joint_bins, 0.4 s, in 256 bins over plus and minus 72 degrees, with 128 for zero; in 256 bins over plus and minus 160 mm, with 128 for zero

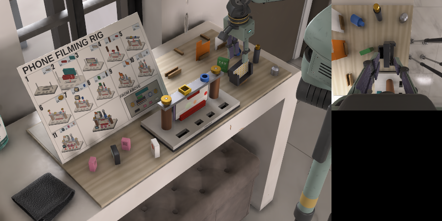R joints 73 111 -73 131 -69 97 -31, 560 -51 131, 1 -17 -98, -100 -3 -1, 37. Torso joints 611. Base. Camera -235 953 1039, 56 -48 -68, -65 -76 0

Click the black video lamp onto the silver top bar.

127 128 126 129 126 127 129 79 128 128 128 128
